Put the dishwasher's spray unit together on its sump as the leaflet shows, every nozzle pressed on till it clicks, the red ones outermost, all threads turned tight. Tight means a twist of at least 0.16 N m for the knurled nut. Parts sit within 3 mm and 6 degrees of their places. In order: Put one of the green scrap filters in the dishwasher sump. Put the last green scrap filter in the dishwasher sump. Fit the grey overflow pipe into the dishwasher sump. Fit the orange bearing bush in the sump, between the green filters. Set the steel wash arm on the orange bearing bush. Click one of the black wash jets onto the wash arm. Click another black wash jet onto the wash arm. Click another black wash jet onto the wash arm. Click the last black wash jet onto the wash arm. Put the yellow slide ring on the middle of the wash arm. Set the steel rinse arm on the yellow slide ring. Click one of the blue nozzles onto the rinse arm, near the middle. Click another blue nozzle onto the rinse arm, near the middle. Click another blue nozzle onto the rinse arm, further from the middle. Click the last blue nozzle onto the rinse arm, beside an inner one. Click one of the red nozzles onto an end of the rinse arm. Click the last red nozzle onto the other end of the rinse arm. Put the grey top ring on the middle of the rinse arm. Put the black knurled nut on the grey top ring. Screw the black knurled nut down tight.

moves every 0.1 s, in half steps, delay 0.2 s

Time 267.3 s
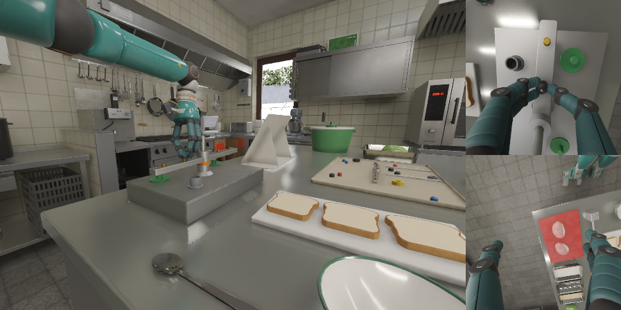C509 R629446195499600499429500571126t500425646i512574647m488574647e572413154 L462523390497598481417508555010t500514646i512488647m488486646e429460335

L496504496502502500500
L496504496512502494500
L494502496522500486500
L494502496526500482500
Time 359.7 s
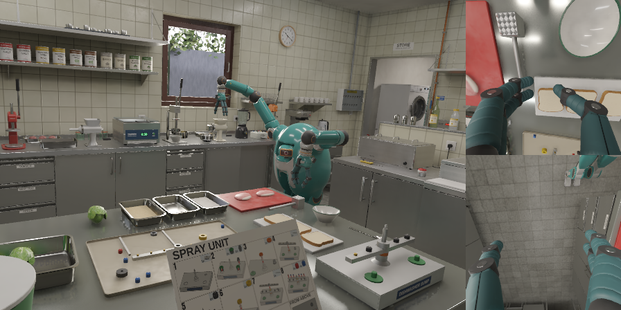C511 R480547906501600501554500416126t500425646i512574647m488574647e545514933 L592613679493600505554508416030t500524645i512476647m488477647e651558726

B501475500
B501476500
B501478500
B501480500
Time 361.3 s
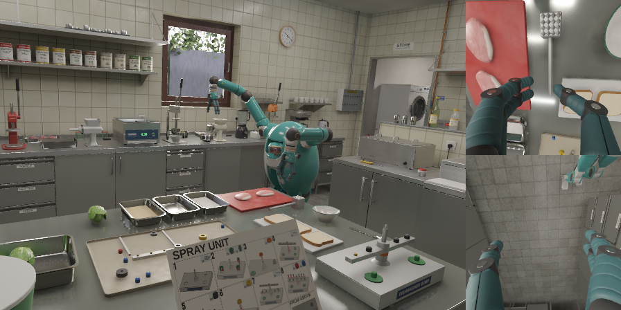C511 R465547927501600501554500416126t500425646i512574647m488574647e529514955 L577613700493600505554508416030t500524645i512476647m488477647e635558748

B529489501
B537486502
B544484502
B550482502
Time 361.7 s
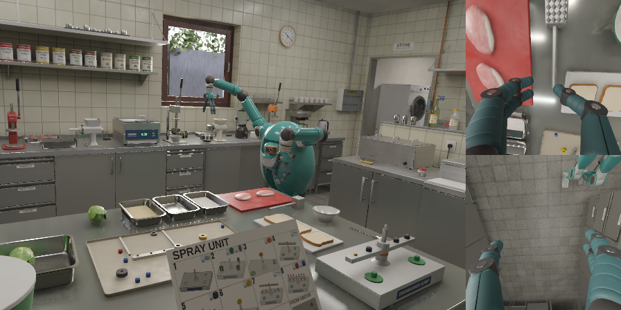C511 R455547925501600500554500416126t500425646i512574647m488574647e521514953 L568613698493600505554508416030t500524645i512476647m488477647e628558746

B555480502
B559479502
B562477503
B564476503
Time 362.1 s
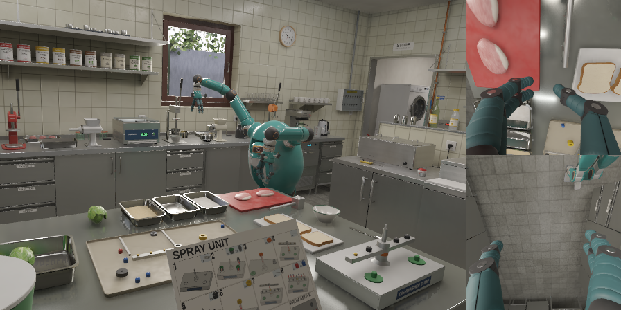C511 R435547919501600501554500416126t500425646i512574647m488574647e499514948 L549613693493600505555508417030t500524645i512476647m488477647e607558742

B565476503
B565476503
B564477503
B563478502
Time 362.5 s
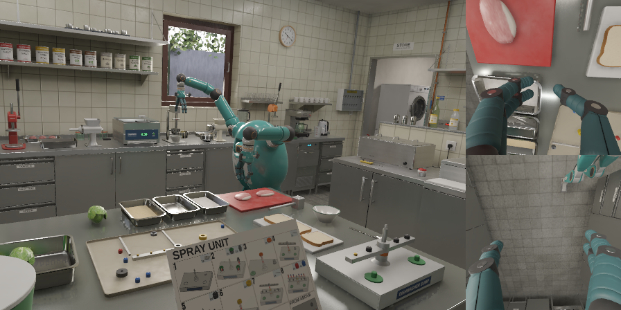C511 R402547911501600501555500417126t500425646i512574647m488574647e469514941 L518613685493600505555508417030t500524645i512476647m488477647e579558735

B559479502
B555480502
B549482502
B543484502
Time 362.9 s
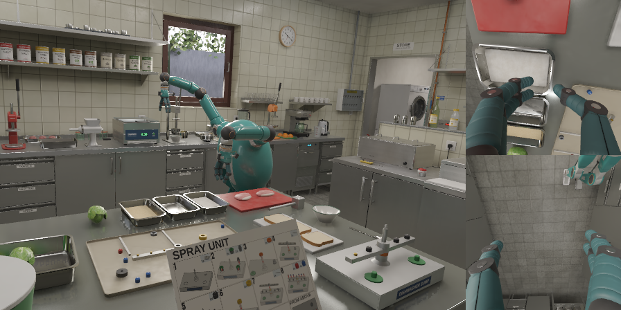C511 R374547902501600501556500417126t500425646i512574647m488574647e441514933 L492613678493600505556508418030t500524645i512476647m488477647e552558729

B536486502
B528489501
B520493501
B512496501
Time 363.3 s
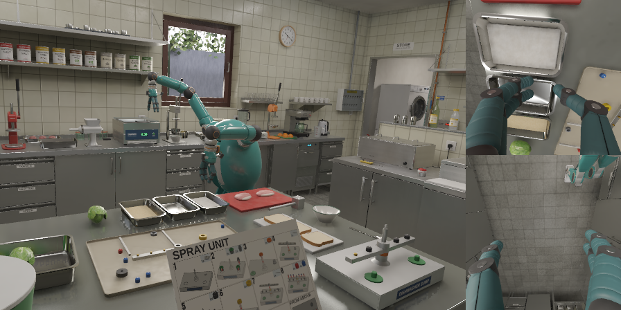C511 R355547897501600501556500417126t500425646i512574647m488574647e420514928 L474613673493600505557508418030t500524645i512476647m488477647e533558724

B505498501
B505499502
B511499504
B520499508
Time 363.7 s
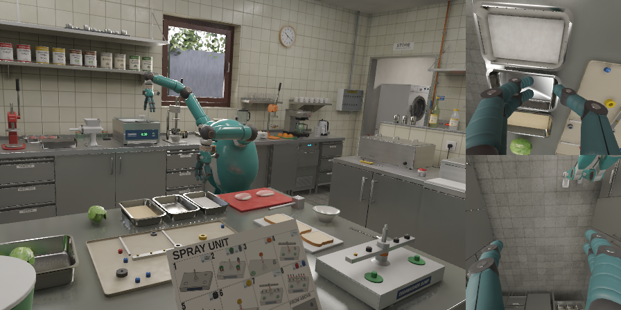C511 R351547896501600501556500417126t500425646i512574647m488574647e414514926 L470613672493600505557508418030t500524645i512476647m488477647e527558723

B528498511
B536497514
B542497517
B547497520
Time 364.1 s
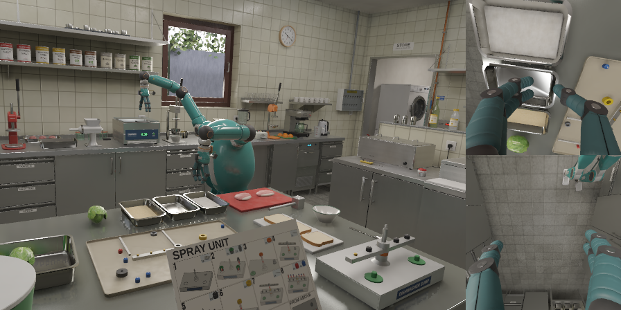C511 R342547887501600501559500419126t500425646i512574647m488574647e406514920 L467613667493600504559508420030t500524645i512476647m488477647e523558719

B552496522
B558496524
B562496525
B566496527
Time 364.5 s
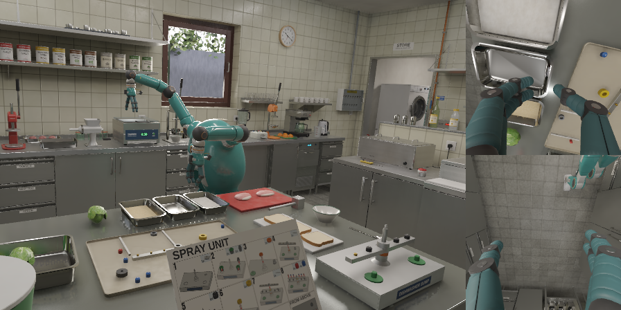C511 R322547867501600501563500423126t500425646i512574647m488574647e385514905 L461613655493600504564508423030t500524645i512476647m488477647e514558711

B568496528
B570496529
B571496530
B572496530
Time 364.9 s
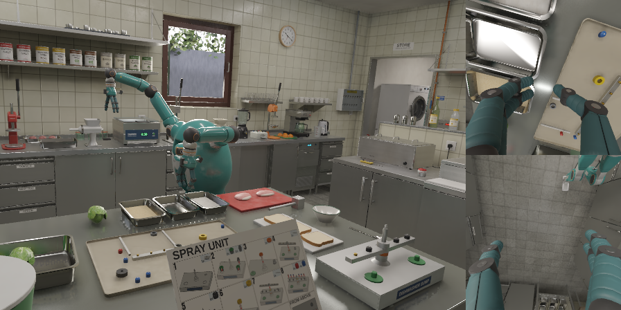C511 R297547837501600501570500428126t500425646i512574647m488574647e358514881 L453613637492600503570508429030t500524645i512476647m488477647e502558698

B571495529
B570495529
B568496528
B565496527
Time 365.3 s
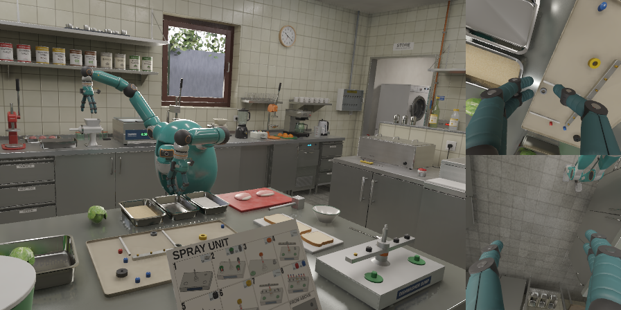C511 R273547803501600501576500435126t500425646i512574647m488574647e330514852 L446613618492600503576508435030t500524645i512476647m488477647e489558683

B561496525
B557496524
B552497522
B546497519
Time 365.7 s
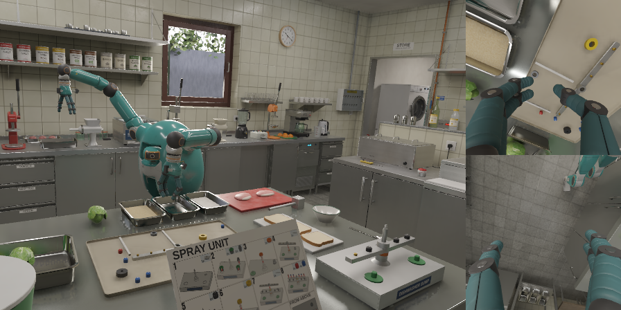C511 R254547771501600501581500441126t500425646i512574647m488574647e306514824 L442613600492600502581508442030t500524645i512476647m488477647e479558668

B540497516
B534497514
B526498511
B519499508
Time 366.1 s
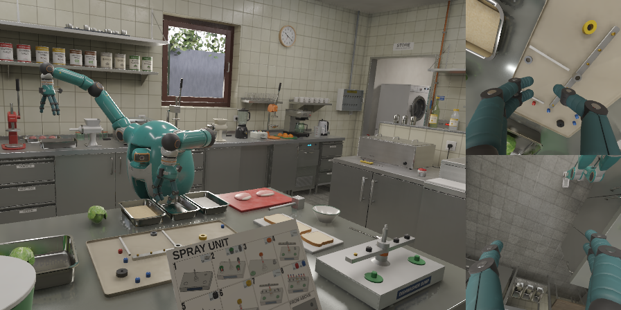C511 R243547748501600501584500446126t500425646i512574647m488574647e291514802 L439613587492600502584508446030t500524645i512476647m488477647e473558657

B511499505
hold
hold
hold
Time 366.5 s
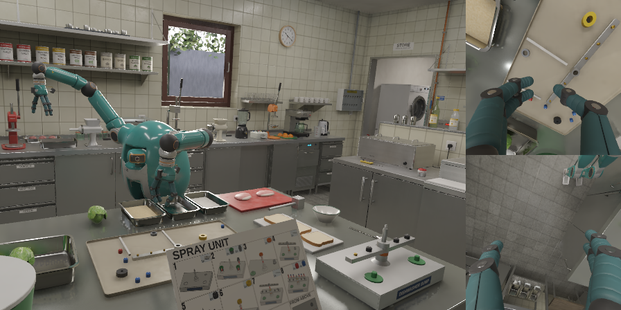C511 R239547738501600501585500447126t500425646i512574647m488574647e285514792 L439613582492600502585508448030t500524645i512476647m488477647e470558652

hold
hold
hold
hold
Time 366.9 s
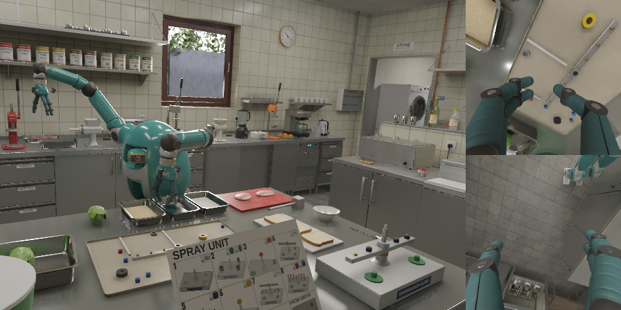C511 R239547739500600501585500447126t500425646i512574647m488574647e285514792 L439613583492600501585508448030t500524645i512476647m488477647e470558652

hold
hold
hold
L511490496499506498500i500501500m500501500
L525478491497512495500t500497499i500504499m500503499
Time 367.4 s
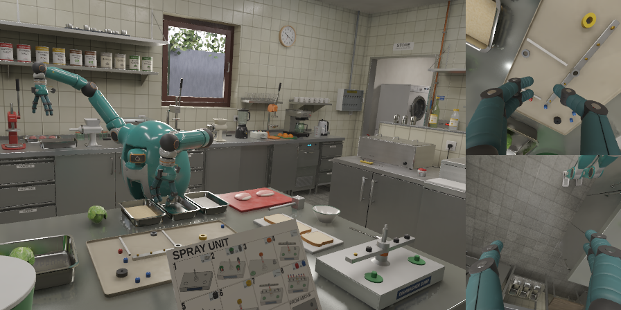C511 R239547739501600501585500447126t500425646i512574647m488574647e285514792 L439613583492600501585508448030t500524645i512476647m488477647e470558652

L536482488494522492500t500501500i500501500m500500501
L542494487492530490500t500497500i500502500m500502500
L545502484490534489500t500500501i500499500m500499500
L545504484491534488500
